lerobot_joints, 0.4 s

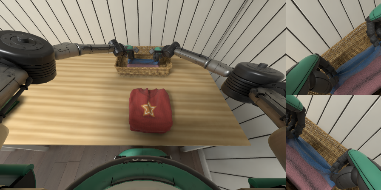R joints 79 22 -85 54 53 -31 39, 739 -89 73, 23 15 -96, 95 18 26, 1, tips 12 44 122, 17 59 126, 3 60 127, -13 51 121, -28 53 109. L joints 96 16 -120 52 69 -19 55, 745 77 80, 24 -14 -96, -95 18 -27, 0, tips 18 -45 122, 19 -62 126, 4 -59 125, -12 -53 122, -27 -55 109. Torso joints 258. Base. Head 0 49. Camera 124 0 500, 57 0 -82, 0 -100 0
{"right_j1.pos": 79.0, "right_j2.pos": 21.8, "right_j3.pos": -84.6, "right_j4.pos": 54.1, "right_j5.pos": 53.0, "right_j6.pos": -30.8, "right_j7.pos": 38.5, "right_grip.pos": 1, "right_thumb_x.pos": 12.1, "right_thumb_y.pos": 43.8, "right_thumb_z.pos": 122.2, "right_index_x.pos": 16.8, "right_index_y.pos": 58.8, "right_index_z.pos": 125.9, "right_middle_x.pos": 3.4, "right_middle_y.pos": 60.1, "right_middle_z.pos": 127.1, "right_ring_x.pos": -12.8, "right_ring_y.pos": 51.1, "right_ring_z.pos": 121.4, "right_little_x.pos": -27.8, "right_little_y.pos": 52.7, "right_little_z.pos": 109.2, "left_j1.pos": 95.9, "left_j2.pos": 15.9, "left_j3.pos": -120.1, "left_j4.pos": 51.9, "left_j5.pos": 68.7, "left_j6.pos": -19.1, "left_j7.pos": 55.3, "left_grip.pos": 0, "left_thumb_x.pos": 18.1, "left_thumb_y.pos": -45.0, "left_thumb_z.pos": 121.9, "left_index_x.pos": 18.7, "left_index_y.pos": -61.7, "left_index_z.pos": 126.5, "left_middle_x.pos": 4.1, "left_middle_y.pos": -59.2, "left_middle_z.pos": 125.1, "left_ring_x.pos": -12.3, "left_ring_y.pos": -53.0, "left_ring_z.pos": 121.6, "left_little_x.pos": -27.4, "left_little_y.pos": -54.9, "left_little_z.pos": 108.8, "t1.pos": 258.1, "forward.pos": 0.0, "left.pos": 0.0, "turn_left.pos": 0.0, "pan.pos": -0.1, "tilt.pos": 48.7}

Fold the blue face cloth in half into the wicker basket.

{"right_j1.pos": 78.8, "right_j2.pos": 22.3, "right_j3.pos": -83.5, "right_j4.pos": 55.2, "right_j5.pos": 44.8, "right_j6.pos": -27.7, "right_j7.pos": 43.7, "right_grip.pos": 0, "right_thumb_x.pos": 19.3, "right_thumb_y.pos": 71.4, "right_thumb_z.pos": 107.8, "right_index_x.pos": 19.8, "right_index_y.pos": 36.7, "right_index_z.pos": 116.9, "right_middle_x.pos": 4.6, "right_middle_y.pos": 46.3, "right_middle_z.pos": 120.7, "right_ring_x.pos": -12.7, "right_ring_y.pos": 50.7, "right_ring_z.pos": 121.2, "right_little_x.pos": -27.7, "right_little_y.pos": 52.6, "right_little_z.pos": 109.2, "left_j1.pos": 95.4, "left_j2.pos": 16.9, "left_j3.pos": -117.5, "left_j4.pos": 52.7, "left_j5.pos": 52.8, "left_j6.pos": -18.0, "left_j7.pos": 66.8, "left_grip.pos": 0, "left_thumb_x.pos": 19.0, "left_thumb_y.pos": -70.3, "left_thumb_z.pos": 107.6, "left_index_x.pos": 19.3, "left_index_y.pos": -38.4, "left_index_z.pos": 117.4, "left_middle_x.pos": 4.4, "left_middle_y.pos": -50.5, "left_middle_z.pos": 120.8, "left_ring_x.pos": -12.3, "left_ring_y.pos": -52.9, "left_ring_z.pos": 121.6, "left_little_x.pos": -27.3, "left_little_y.pos": -54.9, "left_little_z.pos": 108.8, "t1.pos": 257.9, "forward.pos": 0.0, "left.pos": 0.2, "turn_left.pos": 0.0, "pan.pos": -0.1, "tilt.pos": 48.6}
